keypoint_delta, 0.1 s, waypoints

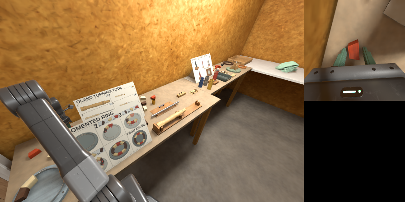R -606 663 545, 0 100 0, 92 0 -39, 44. Base. Camera 689, 0 60 80, 100 0 0

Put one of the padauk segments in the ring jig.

R500500500536500485462500516 B500499500
